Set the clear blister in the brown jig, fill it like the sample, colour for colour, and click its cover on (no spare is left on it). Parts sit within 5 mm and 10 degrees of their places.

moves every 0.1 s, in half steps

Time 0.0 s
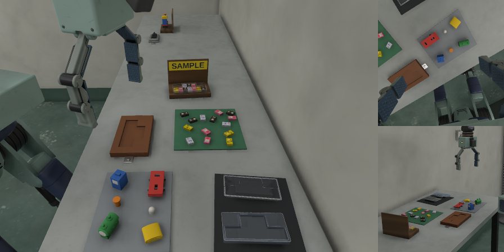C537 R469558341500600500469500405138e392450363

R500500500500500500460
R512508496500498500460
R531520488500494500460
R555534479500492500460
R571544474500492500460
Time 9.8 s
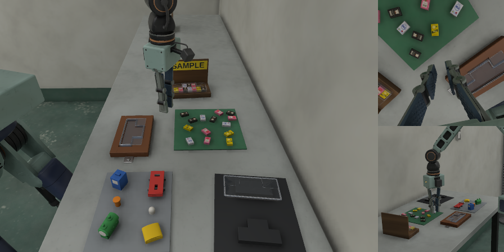C537 R484601409499600500465500406021e426469390

R526502520502462499500
R528502519500462500500
R529502520500462500500
R526504520500462500500
R526506520502462499500
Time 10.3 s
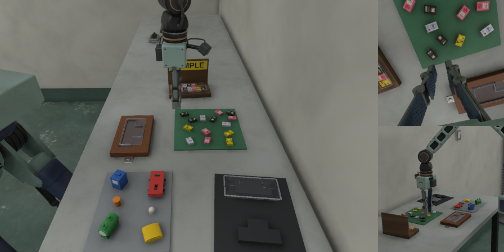C537 R492602414499600500500500400021e431474389

R526510520502460499500
R522516515499462498500
R516522513500464500500
R510524510500468500500
R505524503502476499500
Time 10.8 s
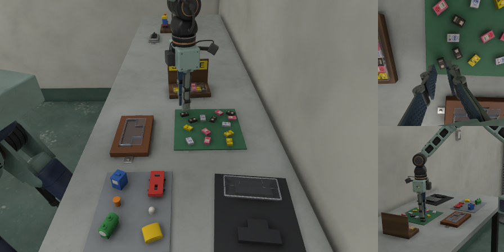C537 R497607419499600500534500406021e437480389

R500516500502488499500
hold
hold
R500498500
R500500500
R500506497
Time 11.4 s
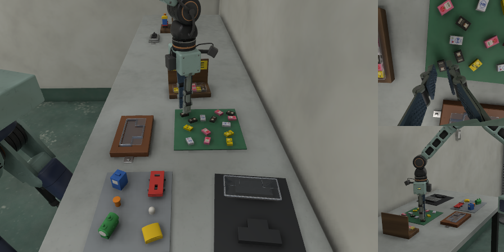C537 R497609418500600501539501408021e438480388

R500512497
R500514497
R499514498
R500512500
R500510500
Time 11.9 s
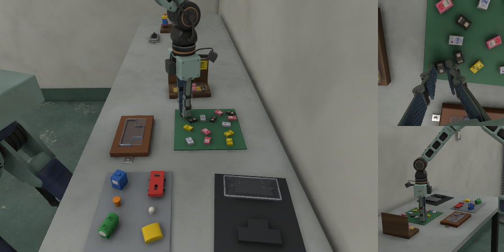C537 R497612418500600501539501408021e439482389

hold
hold
R500500500500500500491
hold
hold
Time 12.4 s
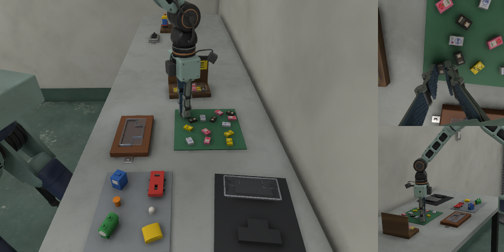C537 R497613418500600501539501408015e440482389

hold
R500496500
R500482500
R496466498
R481454482500506500500
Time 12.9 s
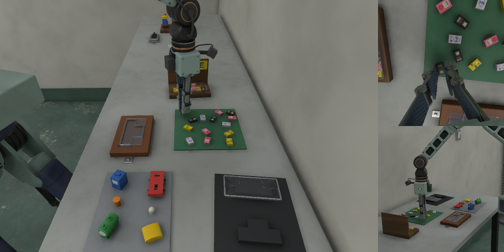C537 R496608417500600501539501408015e438480388

R464450465500512500500
R447464447498514501500
R437484438498514501500
R435496434498516501500
R435498434498516501500
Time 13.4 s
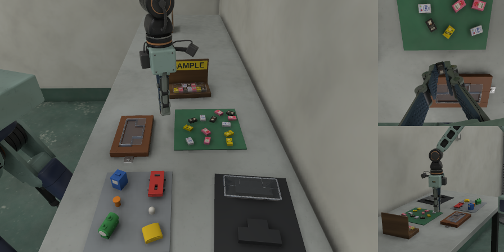C537 R481601402501600500525500403015e426467381

R433500433500514503500
R432502434501514502500
R433502433500514500500
R435504434498514501500
R442512444498514501500
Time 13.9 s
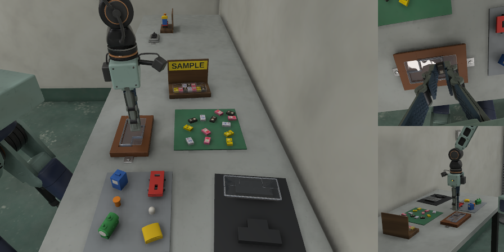C537 R463602385501600501512500401015e415459374

R454520455498514501500
R474524474498514501500
R490522490500514503500
R499514498
R501504502500502500500
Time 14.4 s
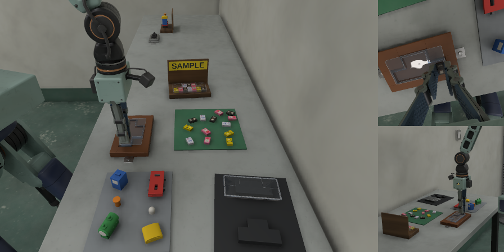C537 R458607380499600500502500400015e416460373

hold
R500500500
hold
R500502500
R500506500
R501508502
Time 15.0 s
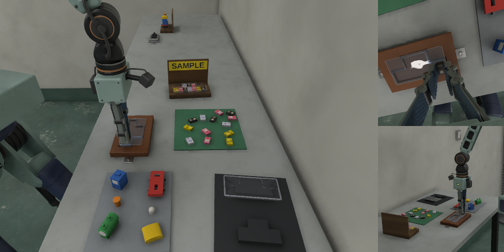C537 R458607380500600500502500400015e417460373

R500506500
R500506500
R500506500500500500510
R502504499500500500506
hold
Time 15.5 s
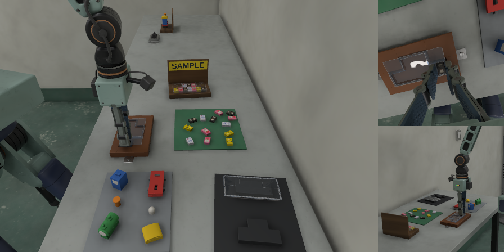C537 R458609380500600500502500400021e418461373

R500500500
hold
hold
hold
R501484502
R509468505500502500500
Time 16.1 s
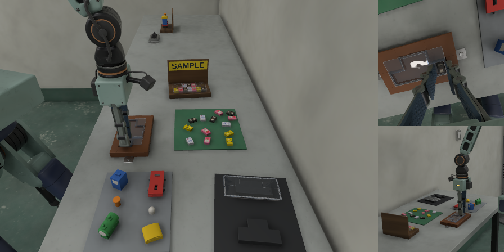C537 R458608380500600500502500400021e417460373

R534462517500512500500
R561470528500522500500
R580484539500528500500
R585494542500530500500
R588498542500532500500
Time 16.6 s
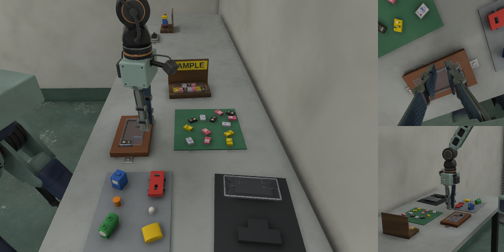C537 R474601388499600500483500402021e420463377

R589500541500532500500
R588506540502530499500
R584512541500530497500
R567526533500530497500
R547538524500528497500
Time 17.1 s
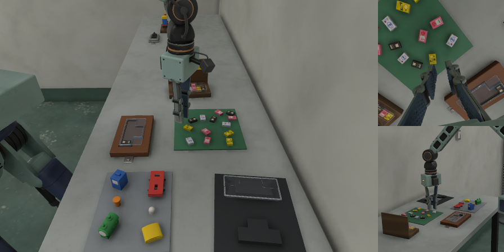C537 R496604398499600500455499411021e433475386

R527538512502526499500
R508526504502522499500
R500514500
R499504498499504498500
hold
